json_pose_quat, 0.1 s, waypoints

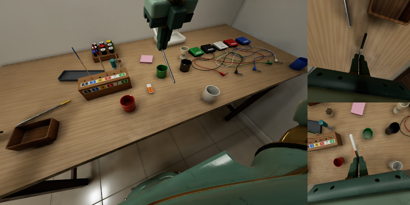R 515 -176 1028, 26 1 -96, 3 -100 -1, 6. L 524 484 849, 1 24 -97, -100 4 0, 4. Base. Camera 214 -27 1189, 53 -21 -82, -37 -93 0
{"right": {"position": [0.515, -0.176, 1.028], "rotation": [0.005, -0.991, -0.015, -0.133], "gripper": 0.006}, "left": {"position": [0.524, 0.484, 0.849], "rotation": [0.088, -0.687, 0.716, 0.082], "gripper": 0.004}, "base": [0.000, 0.000, 0.000]}

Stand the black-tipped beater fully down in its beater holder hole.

{"right": {"position": [0.516, -0.176, 1.027], "rotation": [0.006, -0.991, -0.015, -0.129], "gripper": 0.000}, "left": {"position": [0.523, 0.484, 0.880], "rotation": [0.078, -0.700, 0.707, 0.057], "gripper": 0.000}}
